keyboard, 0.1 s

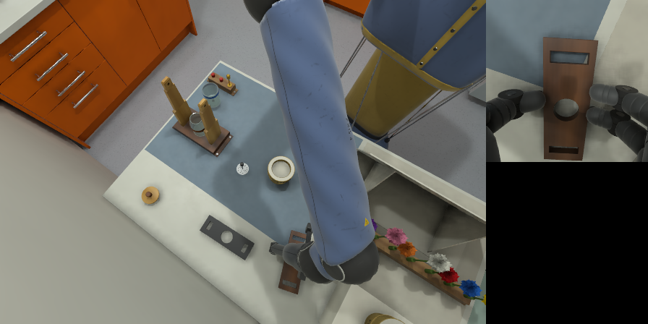R 130 770 -38, 0 100 -1, 96 0 -30, 49, tips 0 -37 163, 15 34 161, -15 35 161. Base. Camera 782, -4 94 33, 100 4 0

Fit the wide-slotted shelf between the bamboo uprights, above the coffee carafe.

> r1 x5 middle 0 -1 0
